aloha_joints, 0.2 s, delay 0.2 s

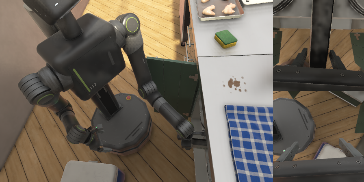R joints -28 3 141 24 -105 111, 231 -197 116, 14 32 -94, 95 -31 4, 110. L joints 26 -11 68 -15 -87 44, 560 117 20, 13 9 -99, 56 -83 0, 60. Torso joints 529. Camera 641 -169 959, -49 31 -82, 71 69 -16
[0.462, -0.197, 1.183, -0.265, -1.524, 0.777, 0.55, -0.492, 0.053, 2.469, 0.428, -1.839, 1.940, 1.00, 0.529]

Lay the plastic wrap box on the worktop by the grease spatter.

[0.509, -0.158, 1.121, -0.214, -1.510, 0.781, 0.55, -0.492, 0.054, 2.468, 0.428, -1.839, 1.940, 1.00, 0.529]
